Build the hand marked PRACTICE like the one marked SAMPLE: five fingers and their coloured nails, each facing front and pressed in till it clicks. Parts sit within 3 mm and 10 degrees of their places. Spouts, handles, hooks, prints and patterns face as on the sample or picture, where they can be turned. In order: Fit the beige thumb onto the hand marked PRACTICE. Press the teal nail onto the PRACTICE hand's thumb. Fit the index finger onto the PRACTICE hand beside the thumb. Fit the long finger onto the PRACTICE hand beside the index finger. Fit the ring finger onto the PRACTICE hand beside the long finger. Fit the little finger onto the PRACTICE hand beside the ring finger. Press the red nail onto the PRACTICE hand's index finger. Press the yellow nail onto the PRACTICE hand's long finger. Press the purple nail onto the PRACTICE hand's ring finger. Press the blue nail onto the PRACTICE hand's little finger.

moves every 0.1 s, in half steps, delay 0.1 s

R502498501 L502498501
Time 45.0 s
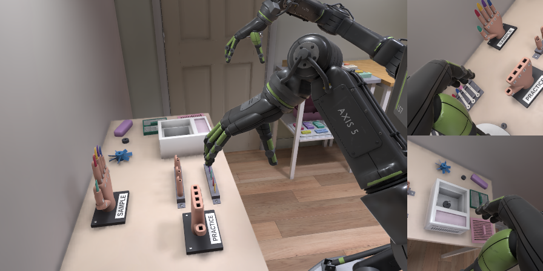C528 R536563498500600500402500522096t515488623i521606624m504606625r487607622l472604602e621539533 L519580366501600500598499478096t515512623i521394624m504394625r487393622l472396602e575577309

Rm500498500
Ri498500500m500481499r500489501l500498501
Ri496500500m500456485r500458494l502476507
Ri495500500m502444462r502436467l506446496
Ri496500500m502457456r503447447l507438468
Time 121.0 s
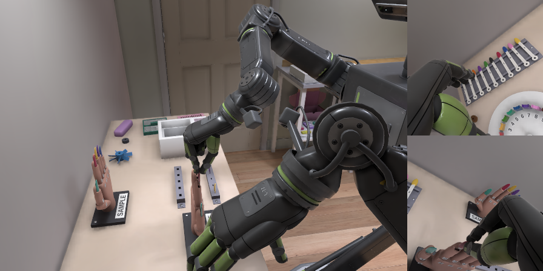C528 R496596382488599498401488504000t515538625i517550625m507545563r490543556l478542551e539532456 L513589314501600501599499514096t515512623i521394624m504394625r487393622l472396602e585586280

R499508502
R501508502
R503508503
R503508503
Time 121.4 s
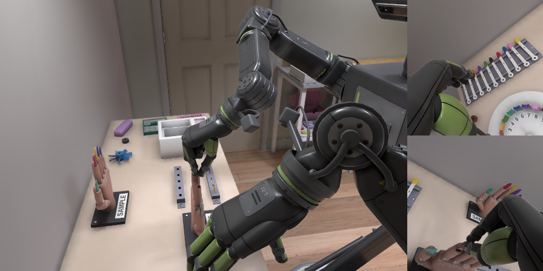C528 R496598382488599498401488504000t515538625i517550625m507545563r490543556l478542551e539533456 L513589314501600501599499514096t515512623i521394624m504394625r487393622l472396602e585586280

R503508503e499498496
R501508502
R502506501
R502506501
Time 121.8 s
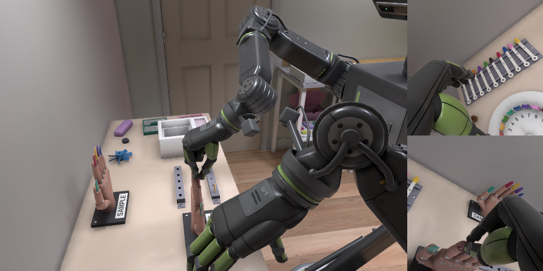C528 R496600382488599498401488504000t515538625i517550625m507545563r490543556l478542551e538533455 L513589314501600501599499514096t515512623i521394624m504394625r487393622l472396602e585586280

hold
Rt504516495
hold
hold
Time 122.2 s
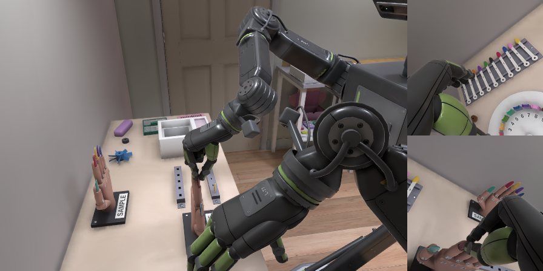C528 R496601382487599498401487504000t516538625i517551625m507545563r490543556l478542551e538533455 L513589314501600501599499514096t515512623i521394624m504394625r487393622l472396602e585586280

hold
R503506503
R503508503
R501510502
R501510502
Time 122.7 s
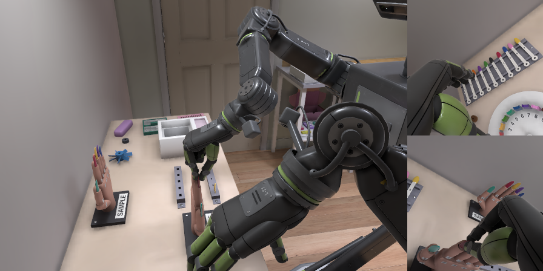C528 R496601382487599498401487504000t516539625i517551625m507545563r490543556l478542551e538533455 L513589314501600501599499514096t515512623i521394624m504394625r487393622l472396602e585586280

hold
hold
R503514503t504518493i501492496
R503516505t505525489i503486493
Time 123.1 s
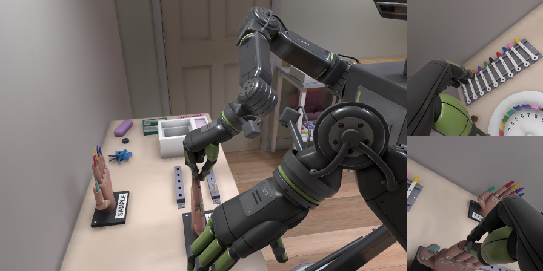C528 R496601382487599498401487504000t516539625i517551625m507545563r490543556l478542551e538533455 L513589314501600501599499514096t515512623i521394624m504394625r487393622l472396602e585586280

R503518505i503485493
R503520505i502482491
R504518501t502522490i496480489
hold
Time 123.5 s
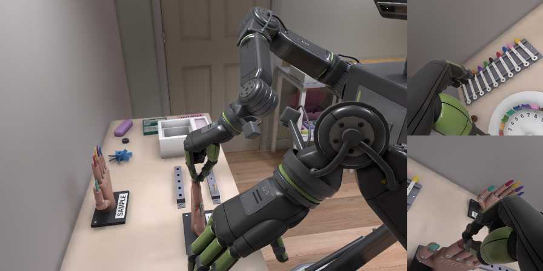C528 R496601383487599498401487504000t519542624i525552626m507545563r490543556l478542551e538533455 L513589314501600501599499514096t515512623i521394624m504394625r487393622l472396602e585586280

Rt504520491i500480491
hold
Rt507524488i503475488
R501520504t508535479i505464477r500500501
